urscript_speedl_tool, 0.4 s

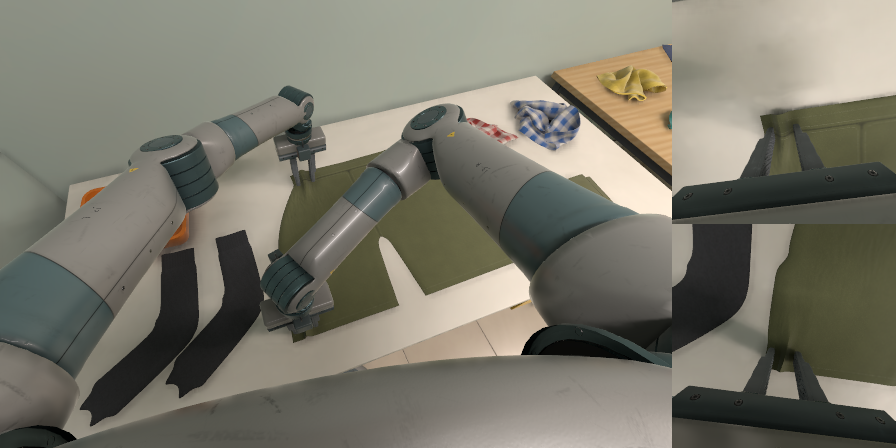R -71 706 168, 0 100 0, 94 0 33, 35. L -94 705 597, 0 100 0, 94 0 33, 35. Base. Head -10 58. Camera 1520, 0 85 53, 100 0 0

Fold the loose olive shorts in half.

speedl(in_tool([-0.001, 0.015, -0.001, 0.00, 0.01, 0.00]), a=5) # right
rq_move(212) # right
speedl(in_tool([0.000, 0.016, -0.001, 0.01, -0.01, 0.02]), a=5) # left
rq_move(214) # left
set_base([0.000, 0.000, 0.000])
set_head([0.00, 0.00])
